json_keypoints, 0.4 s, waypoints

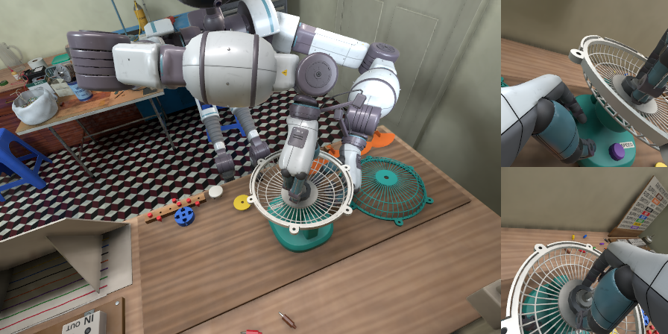R 819 -1 969, 0 0 -100, 65 -76 0, 27, tips 16 25 153, 24 89 155, 9 55 78. L 792 67 859, -10 -80 -60, -99 1 15, 18, tips 21 -31 153, 22 -85 155, 9 -54 93. Base. Camera 1143 -180 1454, -67 14 -73, 35 93 -13
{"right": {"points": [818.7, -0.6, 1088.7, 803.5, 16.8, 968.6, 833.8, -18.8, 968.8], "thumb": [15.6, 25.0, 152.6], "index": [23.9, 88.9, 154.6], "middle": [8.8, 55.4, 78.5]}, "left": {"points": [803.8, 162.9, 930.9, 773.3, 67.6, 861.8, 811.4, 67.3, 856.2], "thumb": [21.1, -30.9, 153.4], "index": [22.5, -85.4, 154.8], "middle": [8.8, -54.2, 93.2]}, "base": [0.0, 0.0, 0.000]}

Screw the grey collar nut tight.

{"right": {"points": [820.5, -0.6, 1086.6, 811.7, 12.1, 966.6, 830.0, -14.0, 966.7], "thumb": [30.7, 54.0, 145.6], "index": [26.3, 61.9, 147.2], "middle": [8.9, 55.4, 78.6]}, "left": {"points": [805.7, 162.1, 919.0, 770.4, 67.7, 850.1, 814.3, 67.5, 842.4], "thumb": [21.2, -30.8, 153.4], "index": [17.5, -95.6, 156.1], "middle": [8.7, -54.2, 93.3]}, "base": [0.0, 0.1, 0.000]}
